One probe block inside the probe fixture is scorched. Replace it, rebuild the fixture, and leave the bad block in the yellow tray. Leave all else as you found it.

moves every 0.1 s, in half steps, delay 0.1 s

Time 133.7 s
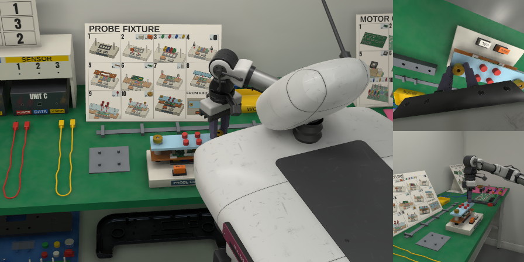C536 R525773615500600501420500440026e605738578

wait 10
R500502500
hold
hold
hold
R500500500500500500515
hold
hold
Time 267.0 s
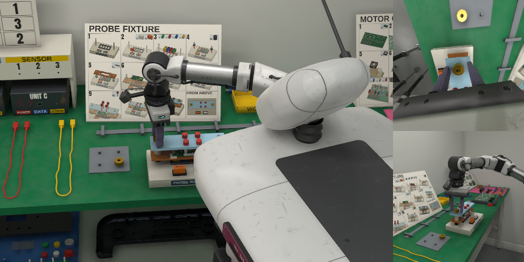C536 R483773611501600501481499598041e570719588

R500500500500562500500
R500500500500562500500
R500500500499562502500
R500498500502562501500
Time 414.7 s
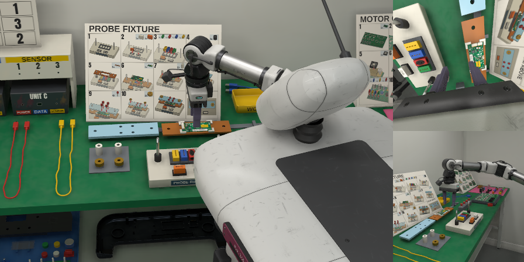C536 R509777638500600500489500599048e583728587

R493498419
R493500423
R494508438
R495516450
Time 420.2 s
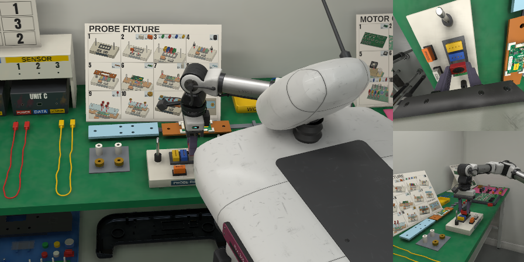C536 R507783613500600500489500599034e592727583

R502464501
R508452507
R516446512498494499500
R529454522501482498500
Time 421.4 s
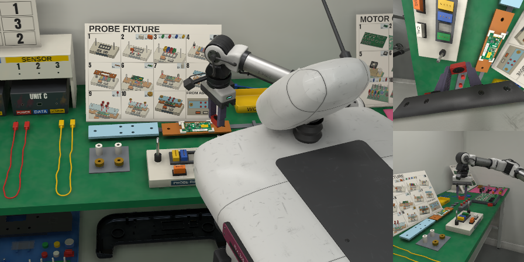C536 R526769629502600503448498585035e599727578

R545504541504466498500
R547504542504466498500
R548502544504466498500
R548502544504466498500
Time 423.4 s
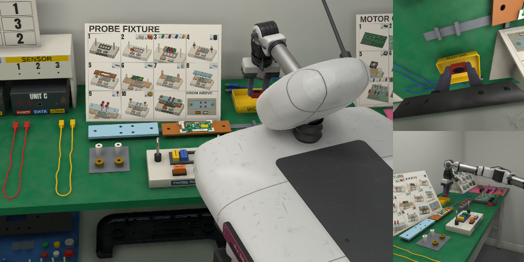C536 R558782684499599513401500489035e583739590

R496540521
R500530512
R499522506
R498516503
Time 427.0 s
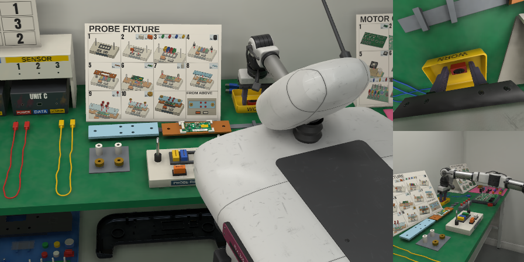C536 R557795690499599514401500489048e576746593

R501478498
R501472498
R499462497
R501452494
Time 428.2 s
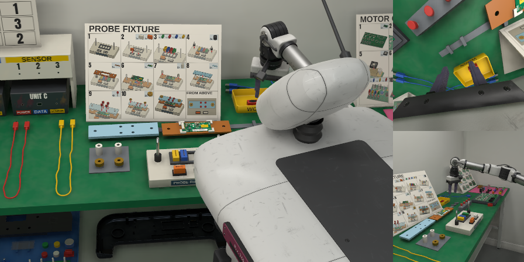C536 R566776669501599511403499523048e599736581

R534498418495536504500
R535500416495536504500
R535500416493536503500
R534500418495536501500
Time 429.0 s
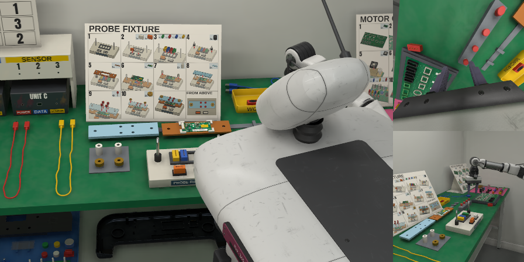C536 R580776634502600504428498570048e625735555

R533504419493536503500
R533504419496534502500
R532514421496526502500
R530526427496516502500
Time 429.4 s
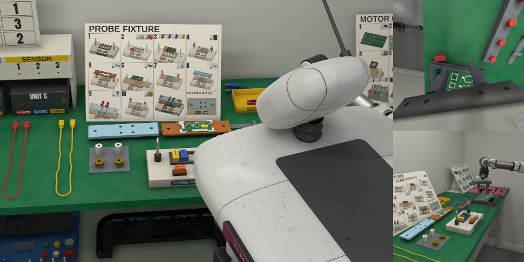C536 R588777617501600501449499586048e632731539

R521542450497508501500
R510548471
R503544488
R503534495
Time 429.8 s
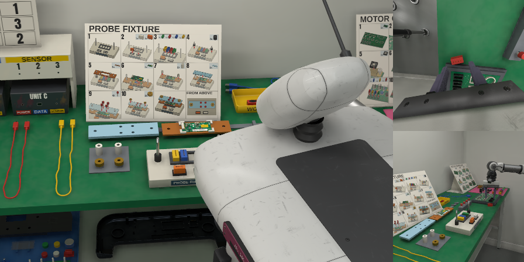C536 R592785606500600500457500590048e637735527

R501524498
R501516498
R500508500
R500502500
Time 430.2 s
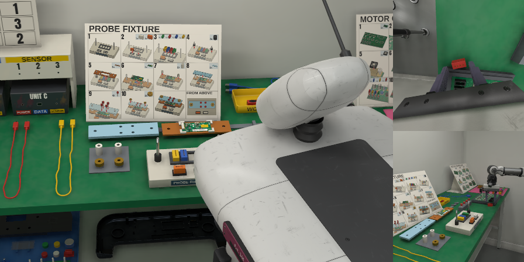C536 R593790605500600499456501590048e637738527

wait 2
R498502499500500500494
R498504499
R497506498
R494508499500500500504
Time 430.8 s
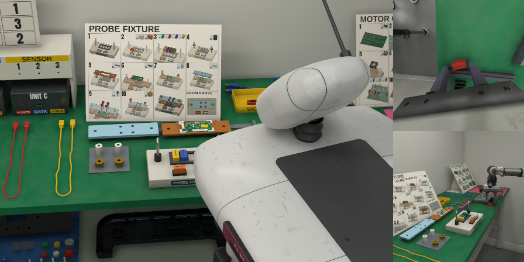C536 R592791605500600499456501590048e637738527

R494508499
R494508499
R497510498
R498510499
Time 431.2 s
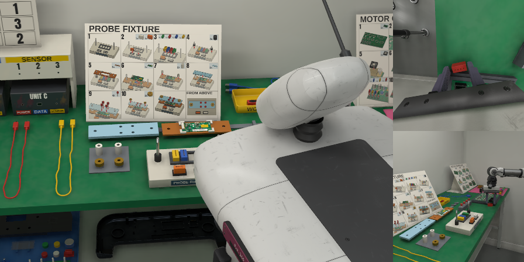C536 R591793604500600499456501590042e637739527

R500510500
R500510500
R500510500
R500508500
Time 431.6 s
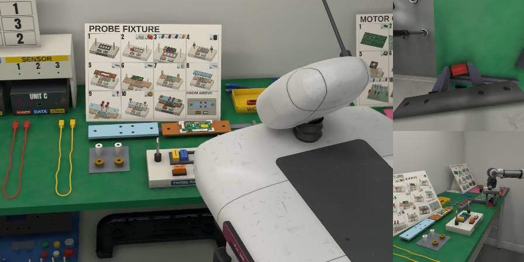C536 R591795604500600499456501590042e638740527

R501506498
hold
hold
hold
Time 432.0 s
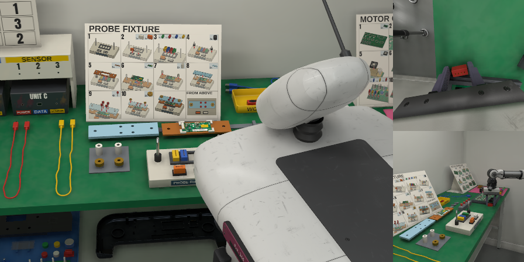C536 R591796604500600499456501590042e638741527

R500500500500500500496
hold
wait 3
R500500500500500500496
hold
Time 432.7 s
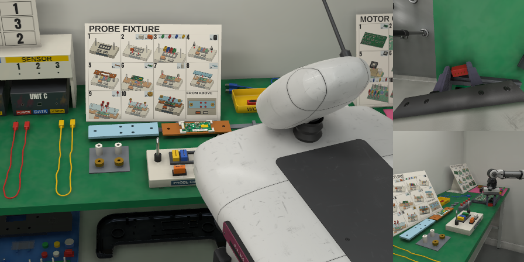C536 R591796604500600499456501590035e638741527

R500500500500500500496
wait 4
R499500502500512500500
R497500501500526500500
R497500501500530500500
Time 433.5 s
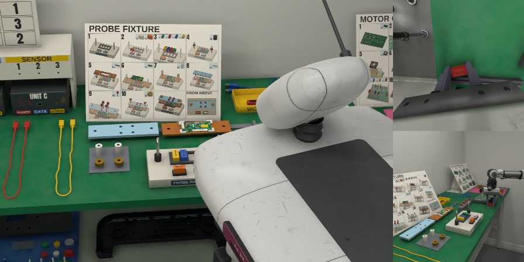C536 R591796604500600499462501592035e638741527

R496500502500530500500
R496500502500532500500
R496500502500528500500
R497500501500516500500
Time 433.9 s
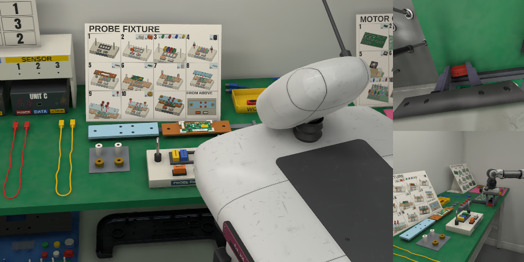C536 R590796604500600499484501599035e637739527

R500500500500506500500
R500500500
hold
R500500500500500500514
R500500500500500500507
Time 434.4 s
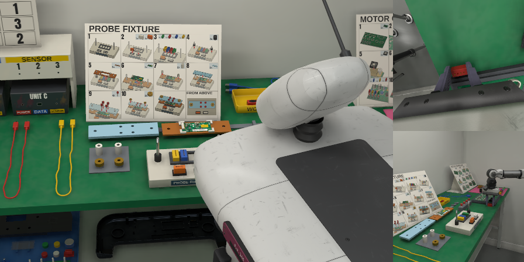C536 R590796605500600499489501599035e637739528

hold
hold
R500500500500500500496
hold
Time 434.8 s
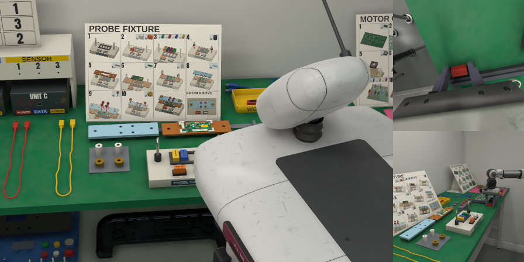C536 R590796605500600499489501599042e637739528

hold
hold
R500500500500500500497
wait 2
R500500500500500500507
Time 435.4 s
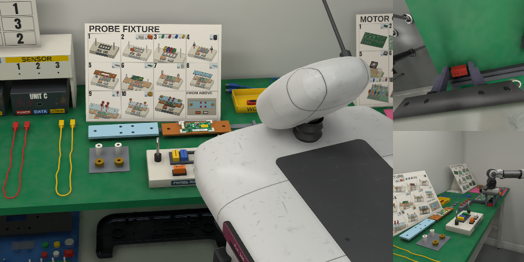C536 R590796605500600499489501599045e637739528

hold
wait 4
R502500501
R504500500
R507500500
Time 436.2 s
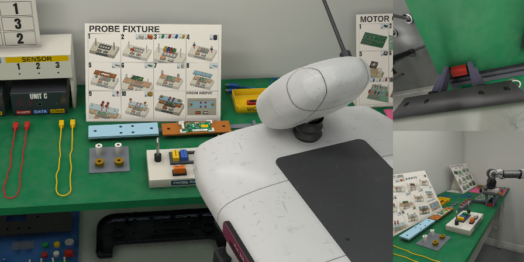C536 R590796605500600499489501599042e637739528

R507500500
R506500501
R506502501
hold
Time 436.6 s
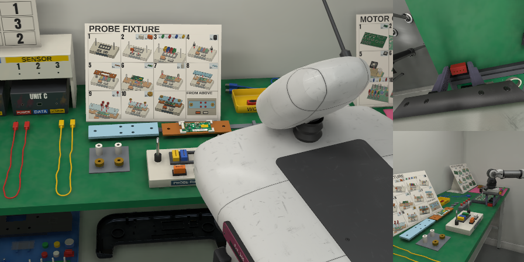C536 R592796605500600499489501599042e637739527

R502500501
hold
hold
R500500500500500500492
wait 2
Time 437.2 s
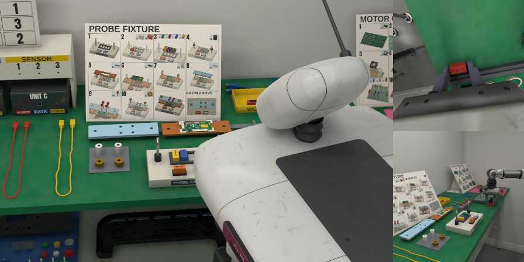C536 R592796605500600499489501599041e637739527

R500500500500500500492
hold
R500500500500500500492
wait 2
R500494500
R500486500
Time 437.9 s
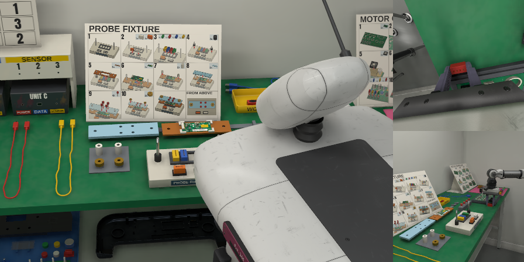C536 R592796605500600499489501599035e637739527

R500478500
R500474500
R502468501
R502460501
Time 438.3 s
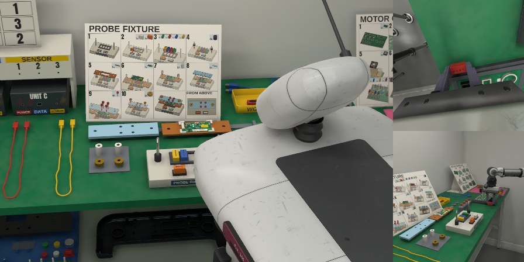C536 R592792605500600499489501599035e637737527

R500448500
R496434500
R484424500
R470420503
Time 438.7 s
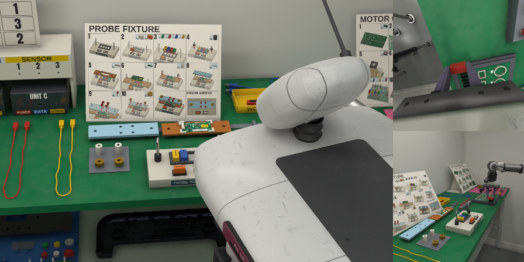C536 R592781605500600499489501599035e636732527

R449432507
R431448509
R419468509
R414484511
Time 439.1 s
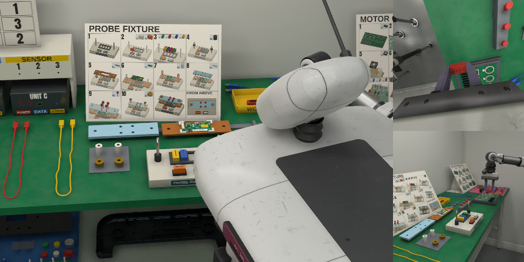C536 R582767606500600499489501599035e632723533

R412494510
R409500510
R408500509
R408500509
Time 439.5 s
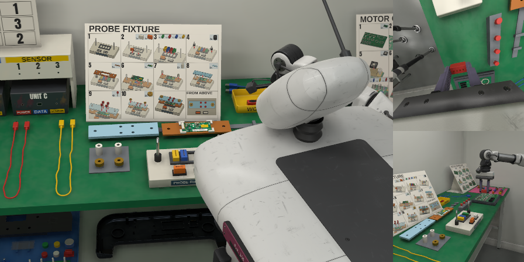C536 R563764608500600499489501599035e625719545

R408500509e457498563
R409498508e456512569
R409498508e452508564
R410500506
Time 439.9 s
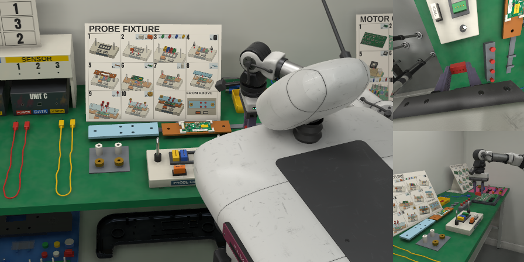C536 R543764610500600499489501599035e616718559

R410502506
R410502509
R409502510e436518562
R412506510e436526562
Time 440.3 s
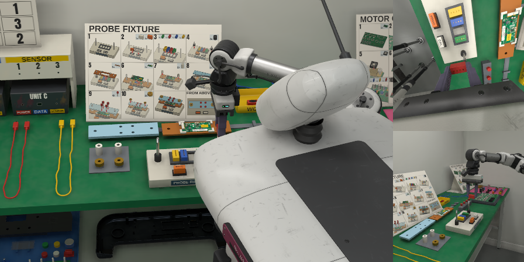C536 R523764611500600499489501599035e603716570

R428528507
R449548507
R474558505
R491554504
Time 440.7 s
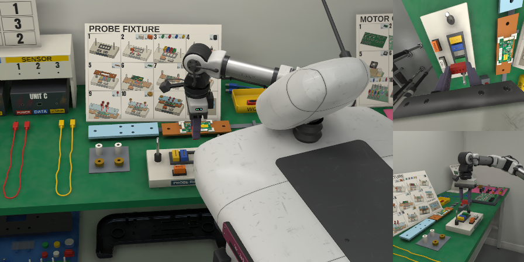C536 R508770613500600499489501599035e592721581

R499542502
R501530498
R501522498
R501516498
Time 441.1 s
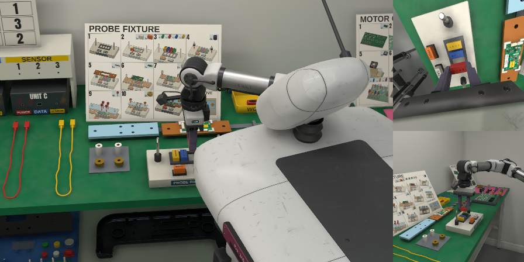C536 R507779613500600499489501599035e592725583

R500508500
hold
R500500500
hold
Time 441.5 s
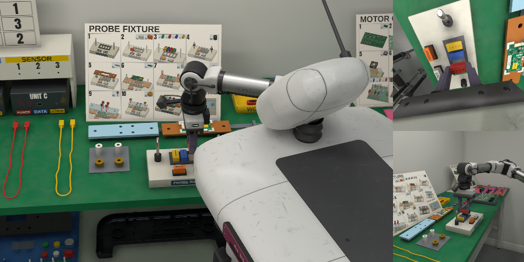C536 R507782613500600499489501599035e592726583

hold
R500504500
R499508502
R499510502
R500508500
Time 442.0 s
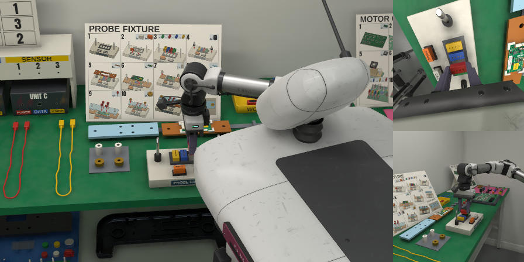C536 R507783613500600499489501599035e592726583

R500508500
R500510500
R500510500
R501510498
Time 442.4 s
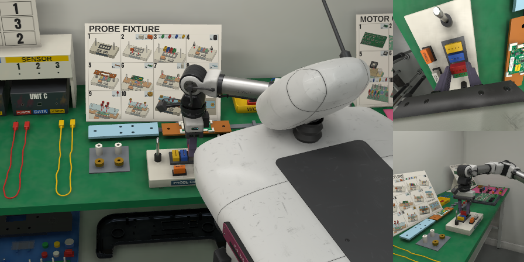C536 R507785613500600499489501599035e592727583

R501508498
R500506500
R498504499
hold
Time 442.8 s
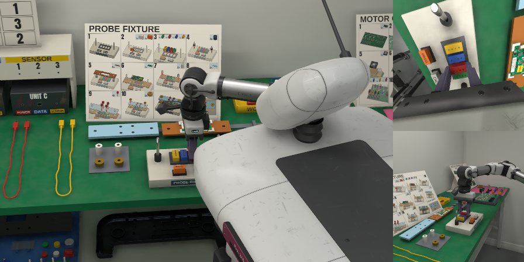C536 R507786613500600499489501599035e592728583

R500500500
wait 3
R500502500
hold
R500502500
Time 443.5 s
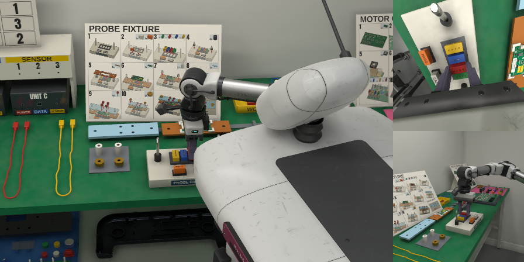C536 R507787613500600499489501599035e592728583

R502502501
R501504503
hold
R500504500
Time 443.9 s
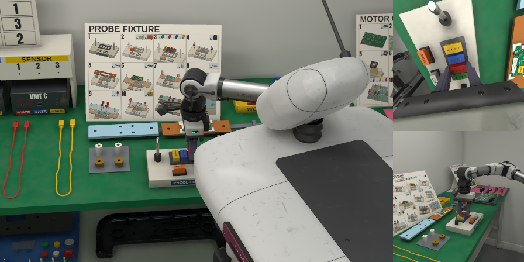C536 R507787613500600499489501599035e592729583

R501504498
R500504500
R500504500
R500504500
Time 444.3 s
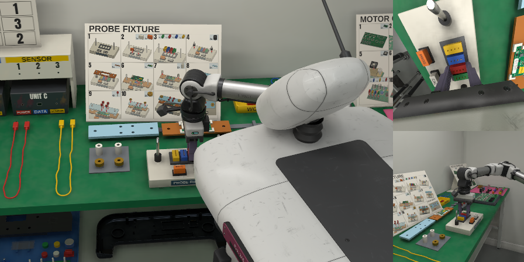C536 R507788613500600499489501599035e592729584

R500504500
hold
R500504500
hold
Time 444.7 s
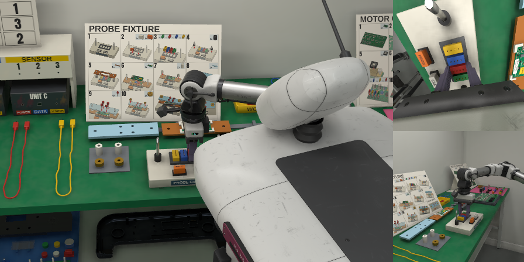C536 R507789613500600499489501599035e592729584

hold
R500500500
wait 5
R500504500
R500508500
R500514500
R500516500
R500518500
R500520500
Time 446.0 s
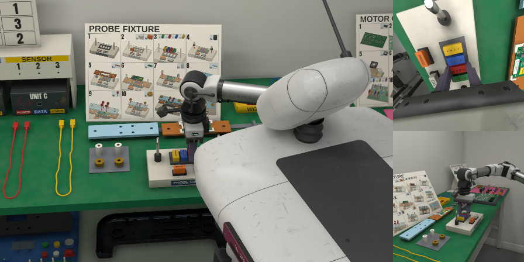C536 R507789613500600499489501599035e592730584

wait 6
R499508502
R500512500
hold
hold
R500510500
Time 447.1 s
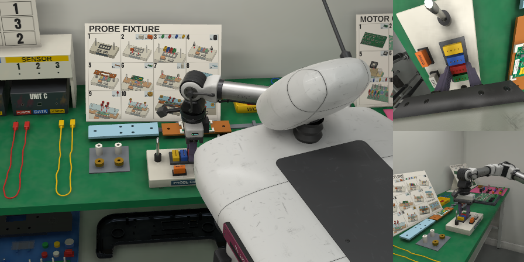C536 R507789613500600499489501599035e592730584

R500508500
R500506500
R500504500
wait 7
R500502500
R499500502
hold
R500498500
hold
hold
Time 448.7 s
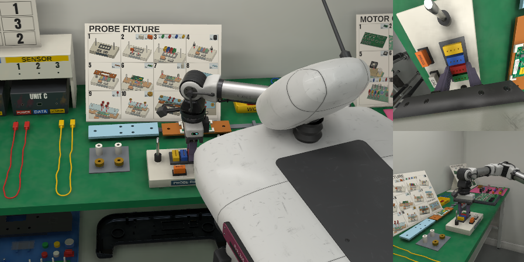C536 R507789613500600499489501599035e592729584

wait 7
R499498502
R499494502
R499492502
R500502500
hold
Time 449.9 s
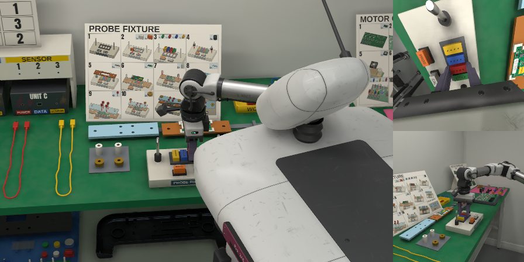C536 R507788614500600499489501599035e592729584

hold
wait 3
R499500502
R499498502
R499496502
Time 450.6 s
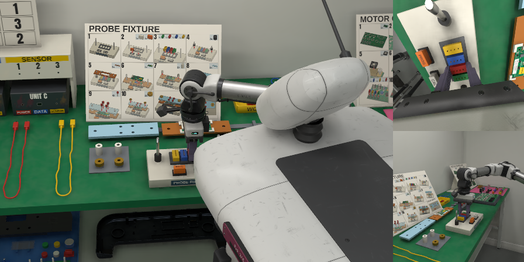C536 R507788614500600499489501599035e592729584

R500494500
R500494500
R500494500
hold
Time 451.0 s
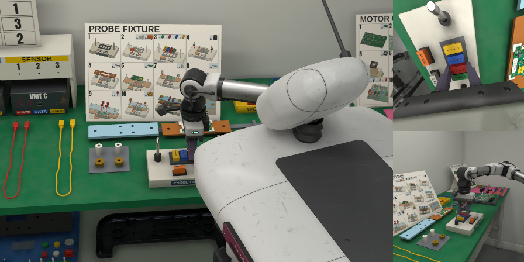C536 R507787613500600499489501599035e592729584

hold
hold
hold
hold
R498502499
R498504499
R500504500
R500500500
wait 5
R500502500500500500490
R500504500
R500506500
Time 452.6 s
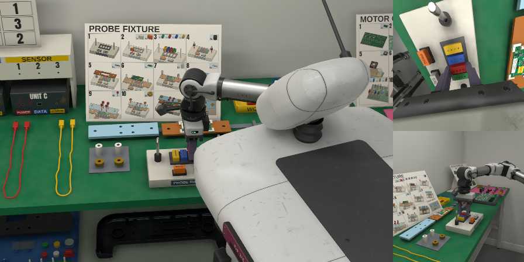C536 R507787613500600499489501599035e592729584

R500506500
R500506500
hold
R500504500
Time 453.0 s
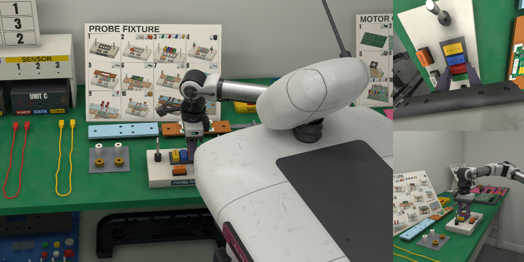C536 R507788613500600499489501599034e592729584

R500506500
R500506500
R500506500
R500508500
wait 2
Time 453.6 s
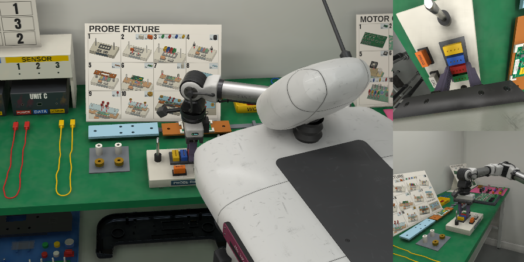C536 R507789613500600499489501599034e592729584

R500506500
hold
R501506498
hold
R498508499
R497506501
hold
R499508502
R501508503
R500506504
R501506503
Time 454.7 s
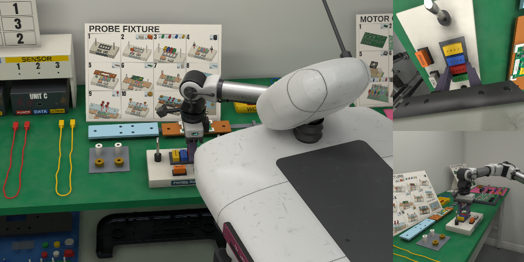C536 R507789613500600499489501599034e592729584

R503506502
hold
R503508499
hold
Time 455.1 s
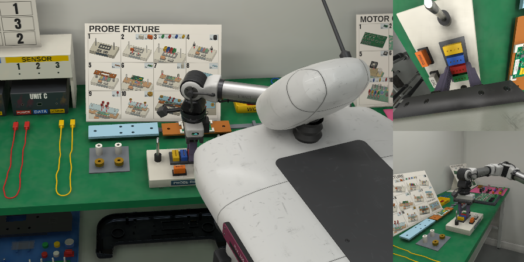C536 R507789614499600499489501599034e592730584

R504506498
hold
R500508496
R498508496
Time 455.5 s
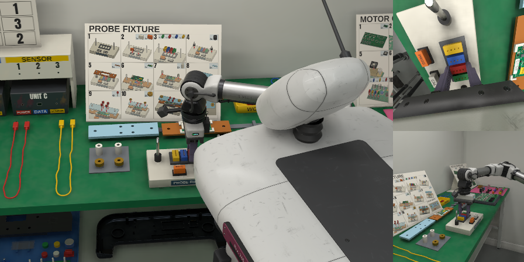C536 R507789613499600499489501599034e593729583

hold
R497506498
R494506499
hold
